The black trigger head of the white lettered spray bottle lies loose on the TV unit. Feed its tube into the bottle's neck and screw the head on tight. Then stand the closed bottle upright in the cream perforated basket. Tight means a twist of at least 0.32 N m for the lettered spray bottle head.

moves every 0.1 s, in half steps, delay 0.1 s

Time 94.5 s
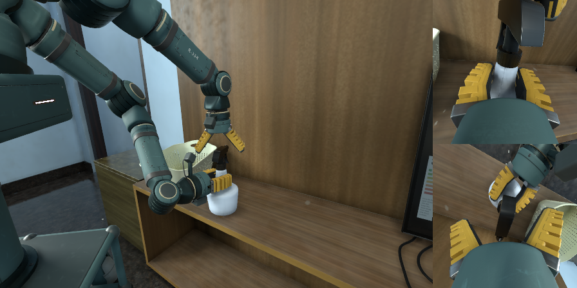C517 R499554411500600499400500499087e450462358 L499575411575505565566500424036e428513429

R500500500499390503500
R500500500501390502500
R501500502501390502500
R500500500499390503500
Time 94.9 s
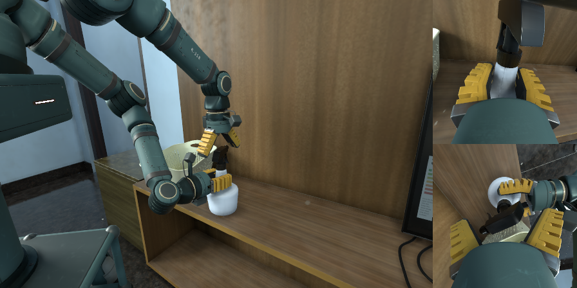C517 R499554411500600498432499427087e452462357 L499575411575505565566500424036e428513429

R500500500499390503500
R500500500501392502500
R500500500501390502500
R500500500498390501500
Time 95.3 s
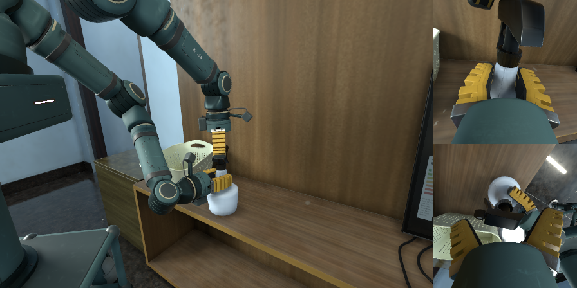C517 R499554412501600499507499400087e454462355 L499575411575505565566500424036e428513429

R500500500498390501500
R500500500499390503500
R500500500499390503500
R500500500501390502500
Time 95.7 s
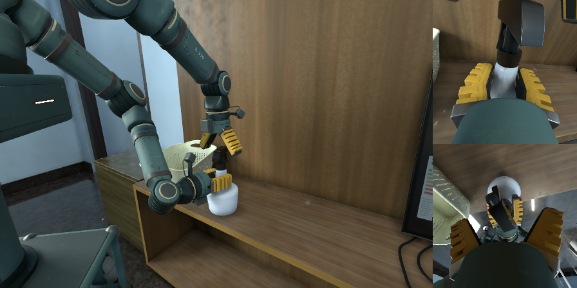C517 R499554411501600498578498437087e456462353 L499575411575505565566500424036e428513429

R500500500501392502500
R500500500499392503500
R500502500499392503500
R500502500501390502500
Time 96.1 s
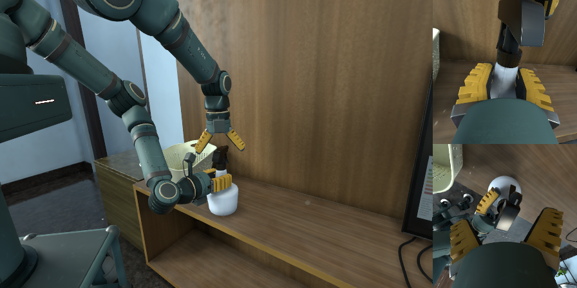C517 R499554411501600499599500514087e458463352 L499575411575505565566500424036e428513429

R500500500501390502500
R500500500499392503500
R500500500499392503500
R500500500501392502500
